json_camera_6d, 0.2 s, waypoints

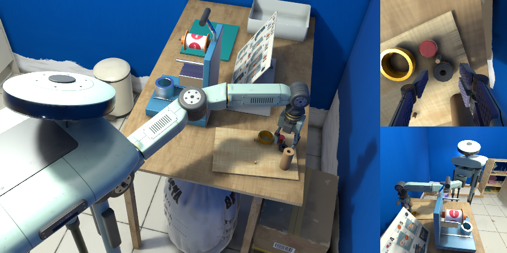R 364 62 1535, -2 69 72, 87 37 -32, 52. Base. Camera 1196, 2 -69 -72
{"arm": {"position": [0.364, 0.062, 1.535], "rotation": [0.485, -0.625, 0.612, 0.874, 0.365, -0.320], "gripper": 0.052}, "base": [0.000, 0.000, 0.000]}

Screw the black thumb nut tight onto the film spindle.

{"arm": {"position": [0.364, 0.068, 1.542], "rotation": [0.492, -0.621, 0.610, 0.870, 0.369, -0.327], "gripper": 0.052}, "base": [0.000, 0.000, 0.000]}
